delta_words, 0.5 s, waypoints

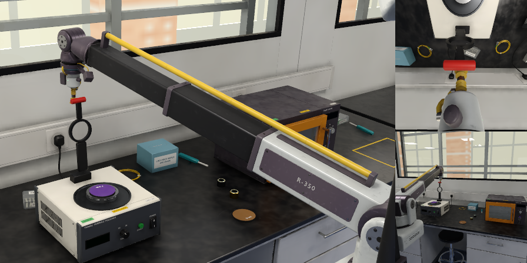R -343 583 1644, 0 100 0, -59 0 -81, 40. Camera 954, 2 37 93, 100 -6 0

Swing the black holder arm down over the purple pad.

R right 25 up 1 near 29 tipaway 0
